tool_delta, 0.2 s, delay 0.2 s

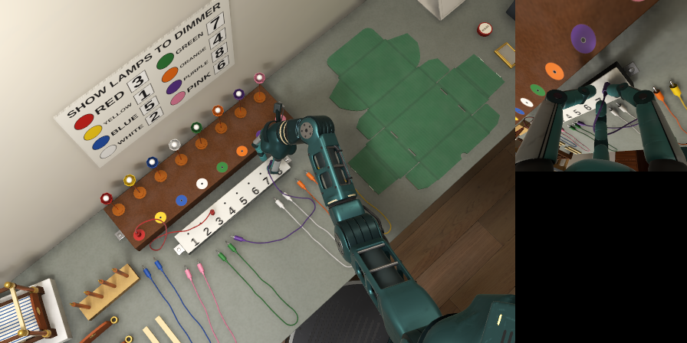R 28 1368 455, -17 97 -15, 87 8 -49, 21, tips 0 -18 152, 17 10 153, -16 9 153. Base. Camera 2211, 0 96 30, 100 0 0

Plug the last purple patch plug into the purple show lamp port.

R460506450500510484499t500500500i498499499m499501500 B500500500
